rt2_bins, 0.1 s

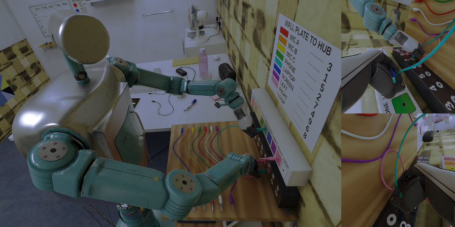R 613 23 27, 64 -8 -77, -2 99 -12, 0, tips 19 34 106, 21 52 107, 6 44 72. L 612 122 170, 64 10 -77, 0 99 13, 0, tips 18 -38 105, 20 -52 107, 6 -44 71. Base. Camera 395 -504 778, -16 78 -60, 99 8 -15

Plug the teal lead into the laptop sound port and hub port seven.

0 129 129 128 128 128 128 253 128 128 128 128 128 128 128 128 127 130 128 128 128 128 128 254 128 128 128 128 128 128 128 128 128 128 128 128
